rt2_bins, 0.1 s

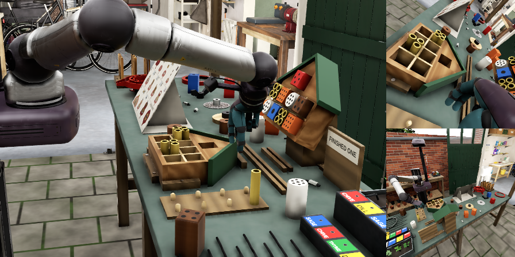R 538 -106 154, -1 0 -100, 14 99 0, 49, tips 15 15 124, 24 78 125, 6 79 125, -10 40 66, -21 39 60. Base. Camera 158 -1192 561, 23 92 -31, 97 -23 2

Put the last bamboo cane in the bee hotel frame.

0 134 119 126 128 128 127 124 128 128 128 128 128 128 128 128 128 128 128 128 128 128 128 128 128 128
